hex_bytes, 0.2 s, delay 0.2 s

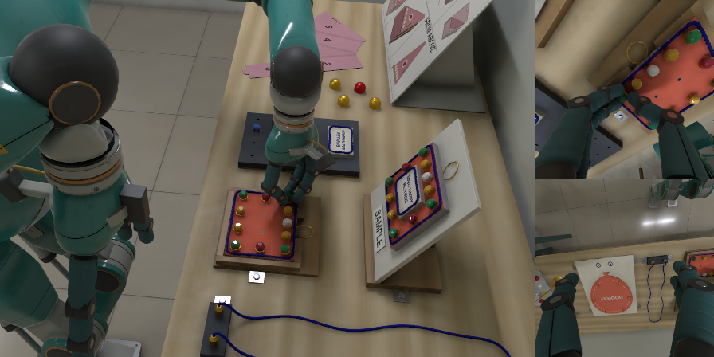R -132 480 365, 0 100 0, 15 0 99, 126, tips 0 -75 146, 12 74 147, -12 74 147. L 59 706 731, 1 100 0, -78 1 -63, 5, tips 0 12 146, 12 -9 147, -12 -11 147. Base. Camera 744, 2 68 74, 100 -3 0

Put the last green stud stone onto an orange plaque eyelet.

800800800800800800000800800800800800800800800800800800800800800800E1C8008277FB8007CA8018007D07FF800800800
